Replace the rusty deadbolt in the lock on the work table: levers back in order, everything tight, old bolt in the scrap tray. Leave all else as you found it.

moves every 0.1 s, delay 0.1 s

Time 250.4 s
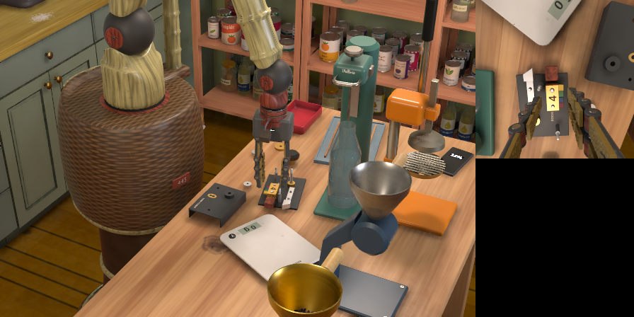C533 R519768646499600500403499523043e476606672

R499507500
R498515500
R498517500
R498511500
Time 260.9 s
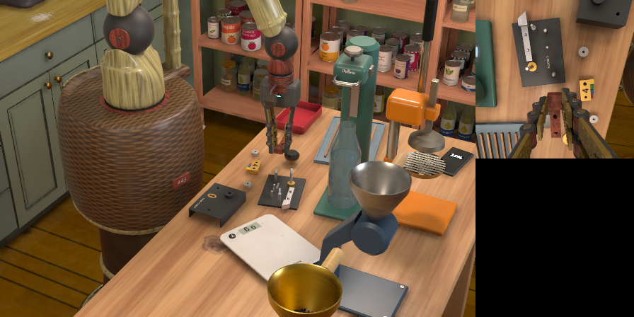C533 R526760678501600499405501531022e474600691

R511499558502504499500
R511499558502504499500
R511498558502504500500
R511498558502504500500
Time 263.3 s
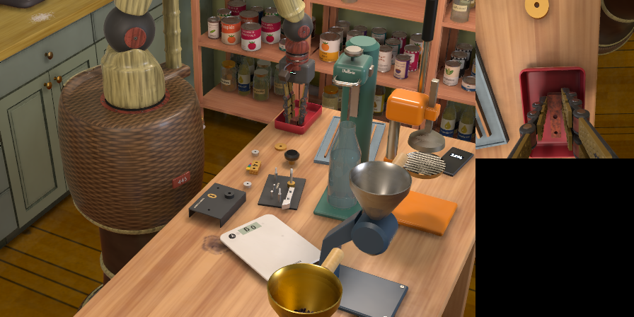C533 R540777739501600500411501546022e492615722

R499500500500500500511
hold
hold
hold
hold
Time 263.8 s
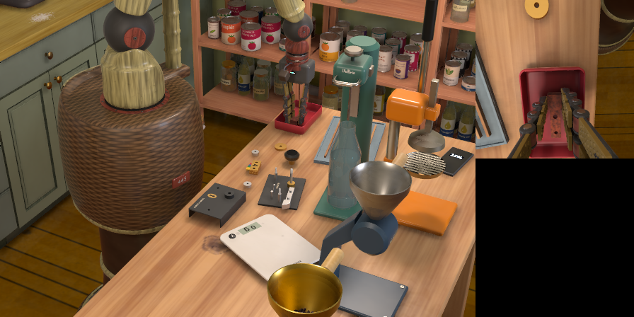C533 R540777738501600500411501546024e492615722

hold
hold
hold
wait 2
R498494500
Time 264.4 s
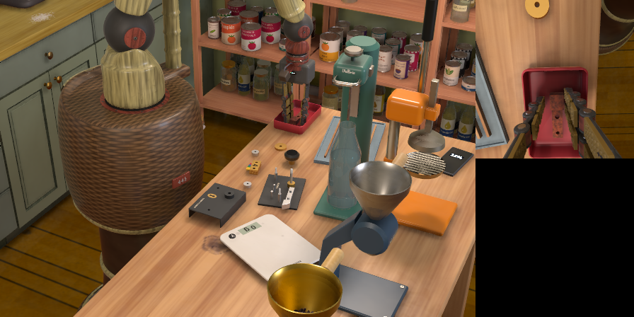C533 R540777739501600500411501546033e492615722

R498488500
R499481500
R498478500
R499475500
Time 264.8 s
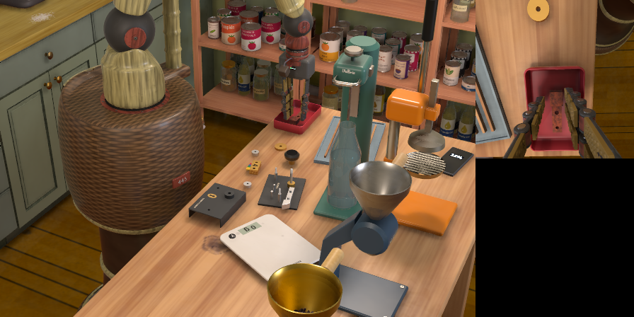C533 R540771739501600500411501546033e488611720

R500475498500499500500
R510476492500493500500
R519480484500485500500
R531487475499476500500
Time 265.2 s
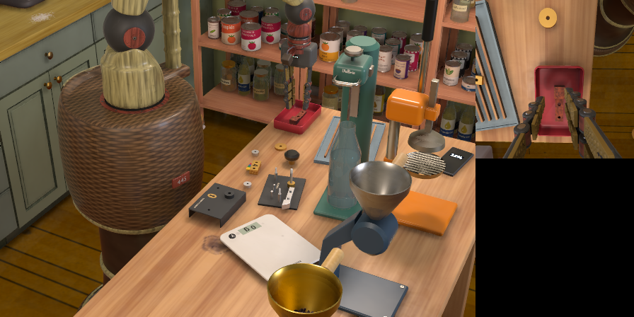C533 R544762735501600500407501537033e485607717

R539493469499470500500
R542497467499465500500
R542498467499462500500
R542498467499460499500
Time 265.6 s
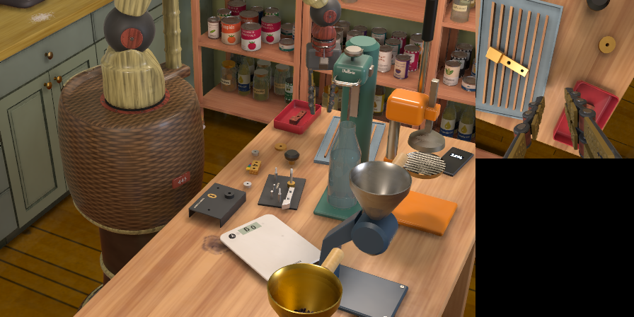C533 R561761723500600501400500490033e494611711

R542499466500460499500
R541502467500462499500
R538507469499464499500
R528514478499467499500
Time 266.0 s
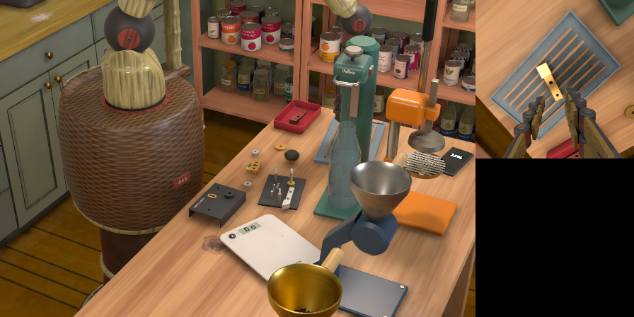C533 R578763709499600501419500441033e504618704

R516517487499471499500
R505512495499481499500
hold
hold
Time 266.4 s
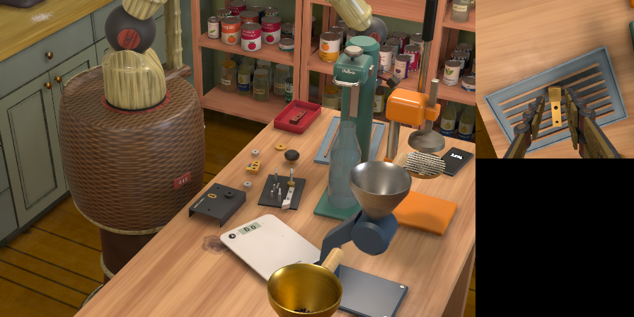C533 R583768706499600501439500421033e509622702

R498498500
R499500500
R500507499
R500513498500499500500
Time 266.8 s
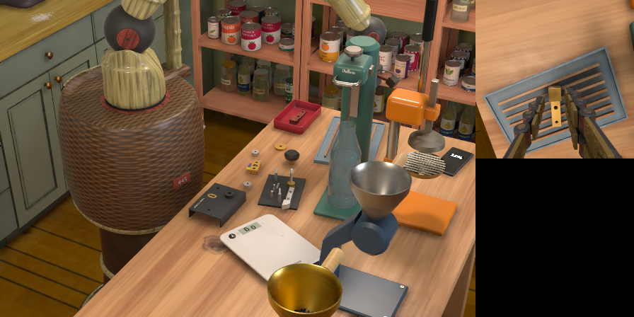C533 R583769706500600500439500421033e509623702

R499514498
R499510499
R499504500
R499500500
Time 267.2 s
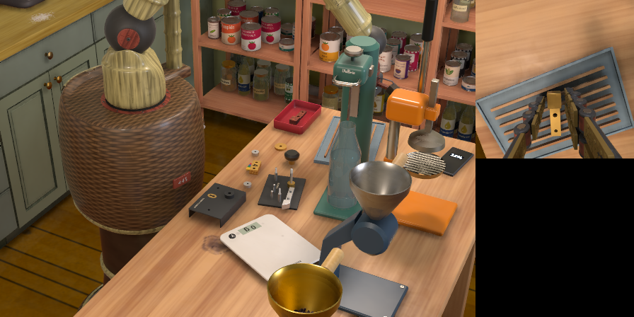C533 R583774705500600501440500420033e512626702

hold
R499498500500500499481
hold
hold
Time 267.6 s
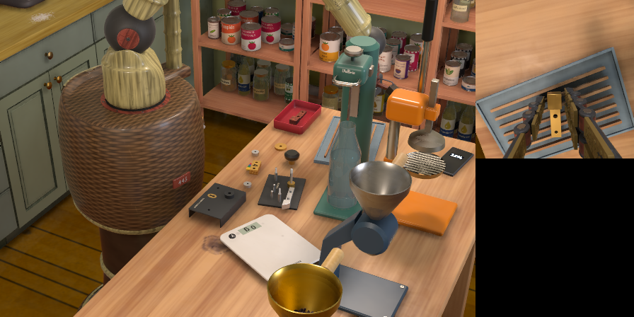C533 R583774705500600500440501420033e512626702

hold
hold
hold
hold
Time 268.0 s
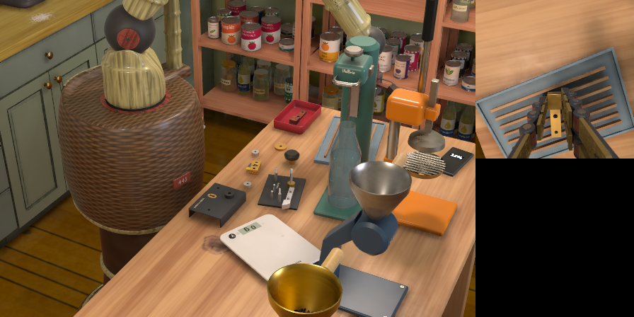C533 R583774705500600500440501420022e512626702

hold
hold
hold
R498493500
R498487500
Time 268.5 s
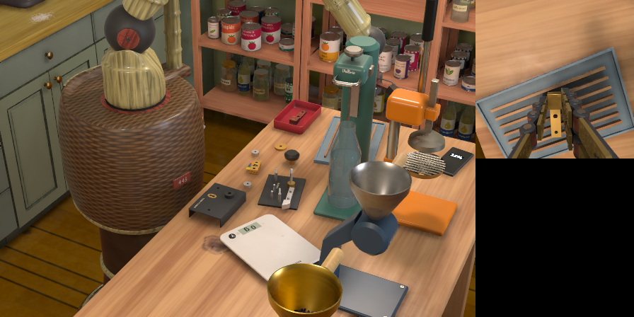C533 R583774705500600500440501420022e511626702

R494474498500504500500
R486466496500508500500
R472465491500511500500
R457474486500513501500
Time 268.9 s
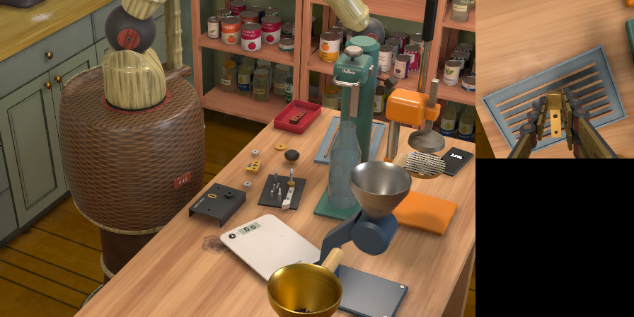C533 R580764704501600500434501425022e503617701

R448486482501515501500
R445494481501517501500
R445498480500517501500
R446499478499518501500
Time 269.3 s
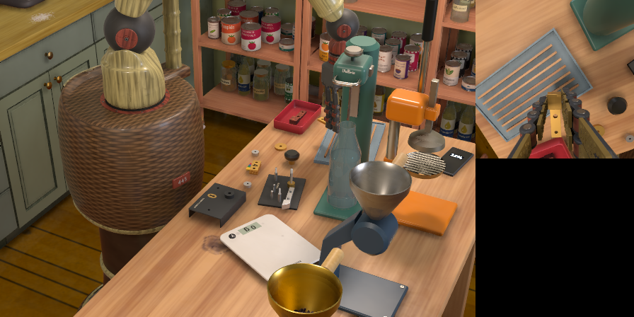C533 R559759697501600501419502441022e490608697

R449499474500519501500
R451499469500519501500
R456498462500519501500
R460498458499520501500
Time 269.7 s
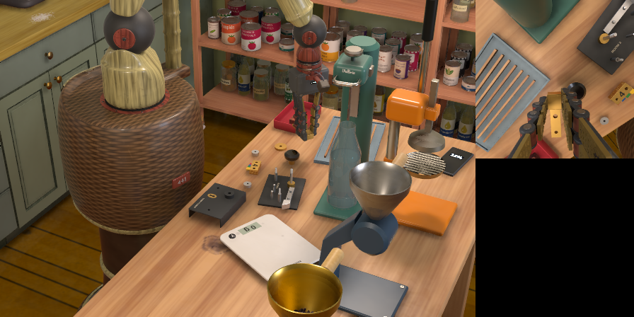C533 R539759686501600501407502464022e479602692

R467498453499520501500
R472498450499519501500
R477498447499518501500
R480499445499517500500
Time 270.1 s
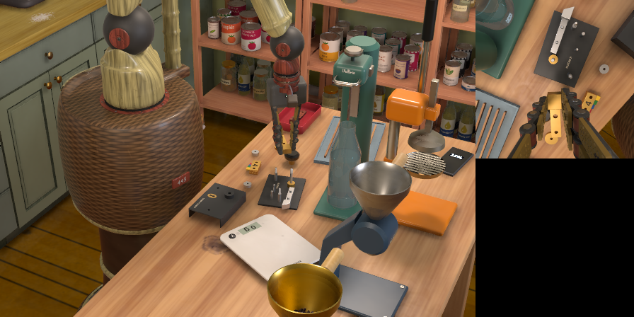C533 R526759667501600501400501490022e473601683

R483499445499517500500
R484500448499516500500
R486502454499515501500
R489506461499513501500
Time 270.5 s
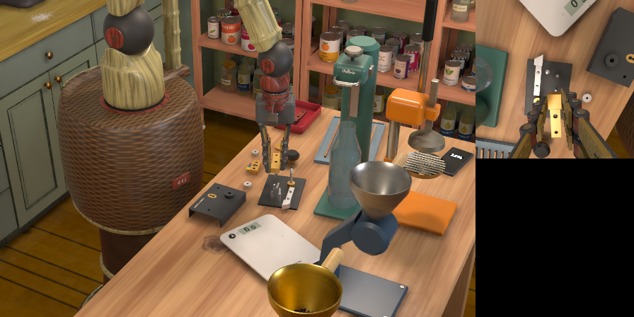C533 R520760645501600501401501514022e471602673

R493513474499508500500
R497519487499503500500
R498518496
R499513499499500500500
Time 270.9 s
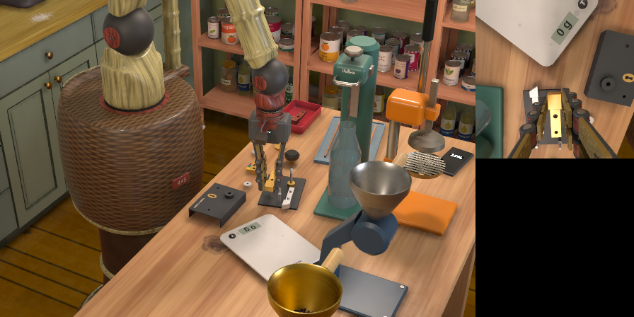C533 R517766636500600501403500524022e475607667

R499505499
R499501500
hold
hold
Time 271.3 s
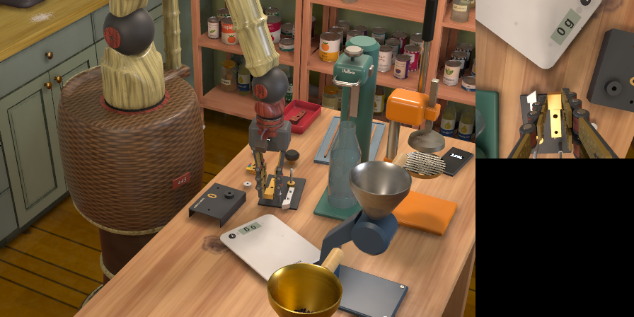C533 R517769636501600500403501524022e476608666

R499499500
R499501500
R498503500
R498504500
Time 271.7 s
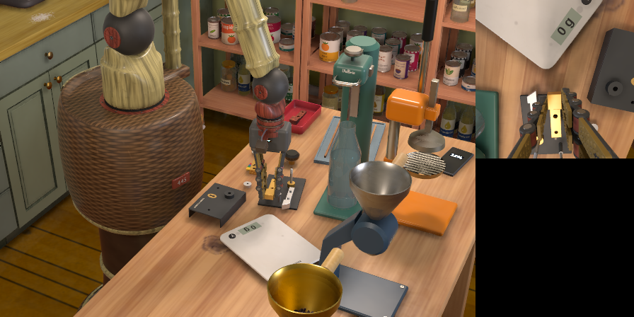C533 R517770636501600500403501524022e476609666

R499504500
R499503500
R499503500
R498503500
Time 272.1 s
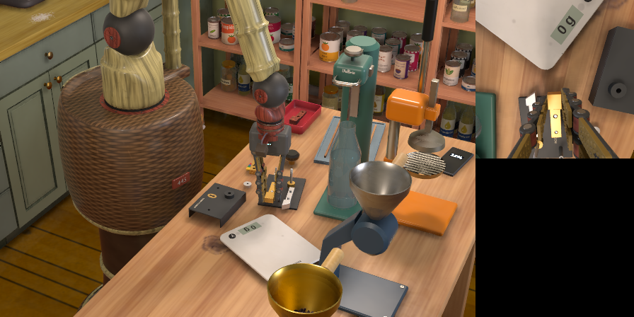C533 R517772636500600500403501524022e478610665

R498503500
R499503500
R499503500
R499503500
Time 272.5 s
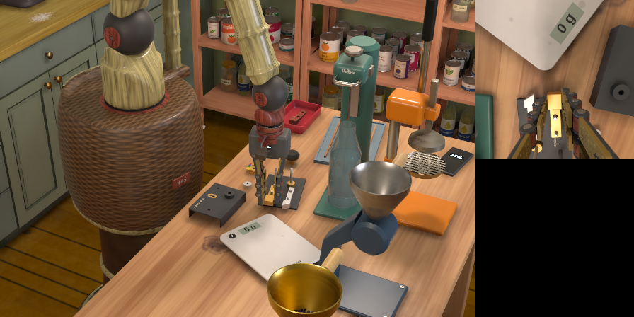C533 R517775636500600500403500524022e479611664

R499503500
R499503500
R499502500
hold
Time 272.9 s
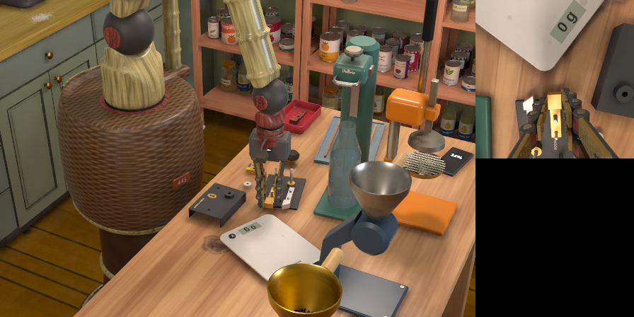C533 R517776636500600500403501524022e480612663

R499498500
hold
hold
hold
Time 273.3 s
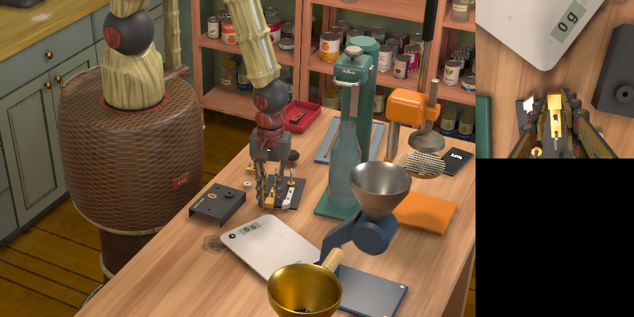C533 R517776636501600500403501524022e480612663

hold
hold
R498498500500500500511
R498499500
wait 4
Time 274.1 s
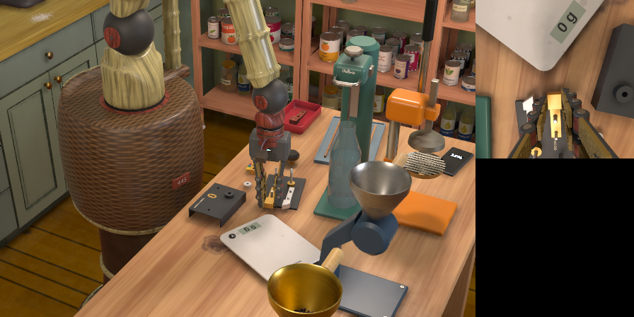C533 R517776636500600500403500524025e480612663

R499498500
hold
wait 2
R499494500
R499488500
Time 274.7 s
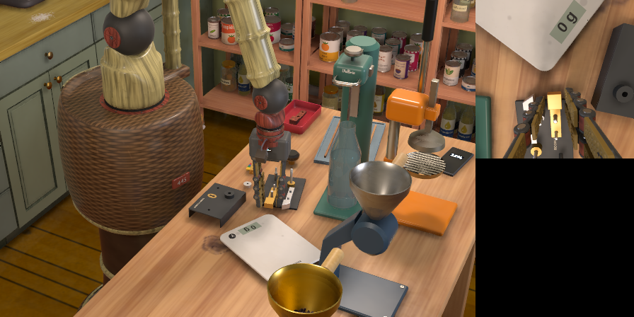C533 R517776636500600500403500524033e479612664

R499483500
R498480500
R498478500
R498477502501500500510
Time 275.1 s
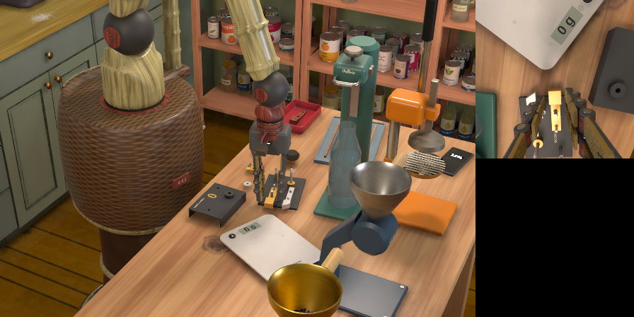C533 R517769636501600500403501524033e475607667

R496478514
R493480528500500500500
R489487543
R488494552
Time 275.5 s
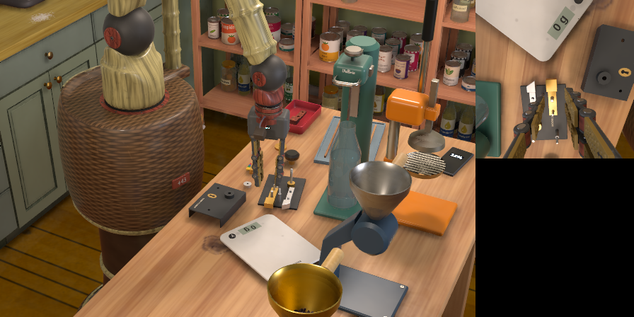C533 R516761643501600500403501524038e469601675

R487498556
R487501556
R487508553
R487517549
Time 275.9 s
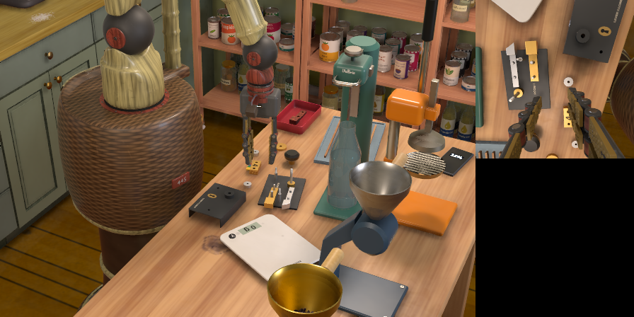C533 R511761666501600499403501524043e466599686

R491524534
R495527518
R498518505
R498507501
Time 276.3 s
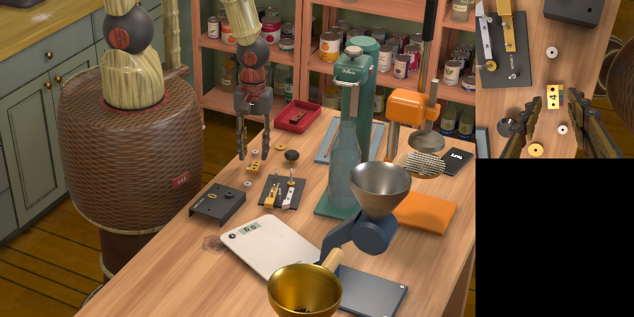C533 R508771678500600499403500524043e473604688

R499498500501500499500
hold
hold
R500507500
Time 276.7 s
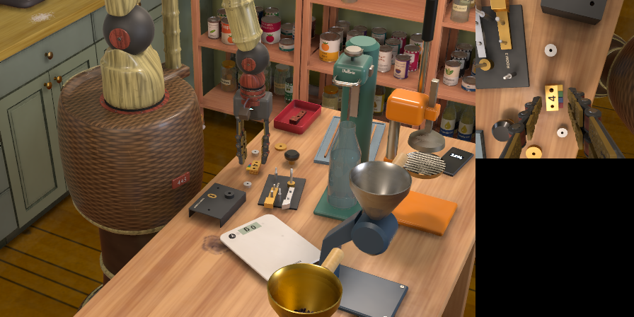C533 R508771678501600500403501524043e473604687

R500515500500499500500
R499517501
R498511501
R498505500
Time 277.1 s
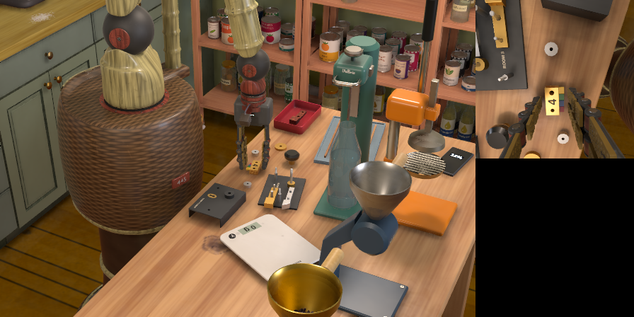C533 R508777678500600500403500523043e479608686

hold
hold
R498500500500500500481
hold
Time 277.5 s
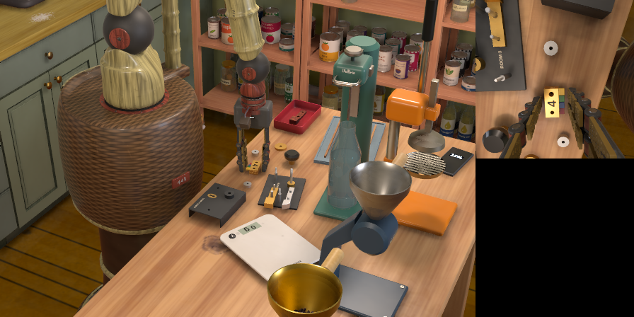C533 R508778678500600500403500523043e479608686

hold
hold
hold
hold
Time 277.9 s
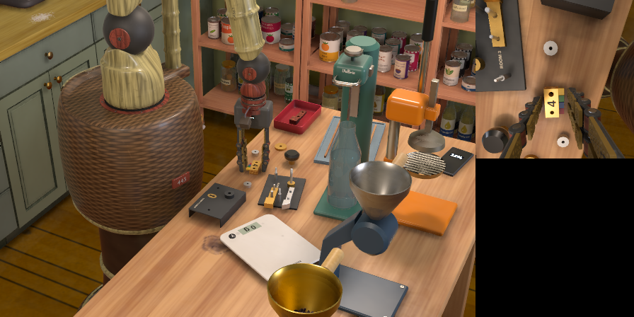C533 R508778678500600500403500523037e479608686

hold
hold
R500499500500500499500
R500499500500500499492
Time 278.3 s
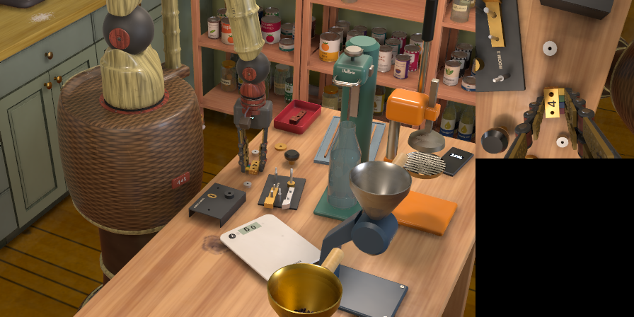C533 R508778678500600500403500523030e479608686

hold
hold
hold
hold
hold
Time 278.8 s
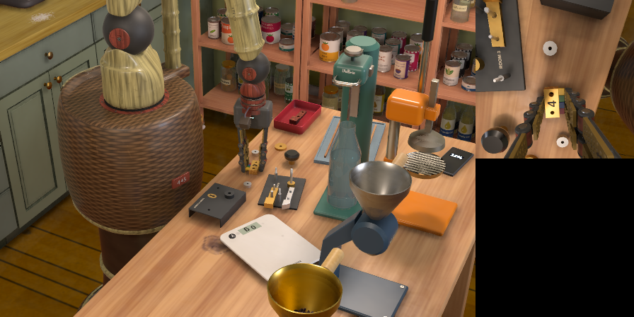C533 R508778678500600500403500523030e479608686

hold
R499495500
R500488499
R500475496
R501465491
R506463477
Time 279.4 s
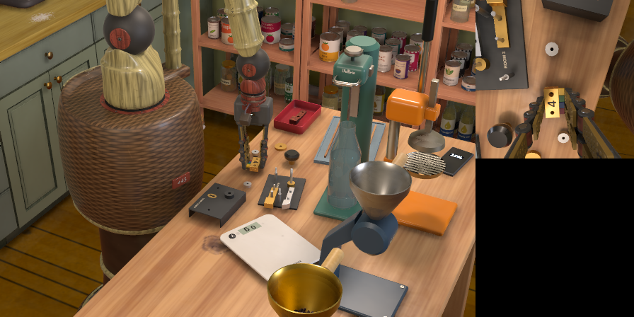C533 R509772677501600500403501523030e472603687

R511469463
R515482453500501501500
R516493451
R514500455499501500500
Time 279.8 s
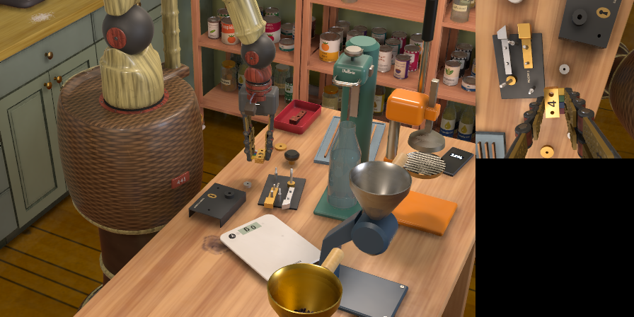C533 R513762662500600501403500523030e469601681

R511503462
R507508472
R505512480
R502514490
